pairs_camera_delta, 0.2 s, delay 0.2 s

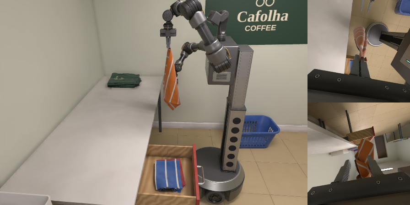R 161 -125 1943, -13 71 -69, 99 3 -15, 48. L 106 -406 1537, 4 88 46, 99 3 -16, 2. Base. Camera 1723, -4 -89 -46

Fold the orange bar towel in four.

R: position x=+0 y=+0 z=+0 rotation rx=+0.1 ry=+0.0 rz=+0.0 | L: position x=+0 y=+0 z=+0 rotation rx=+0.0 ry=+0.1 rz=+0.0 grip=-2 | base forward=+0 left=+0 turn_left=+0.0
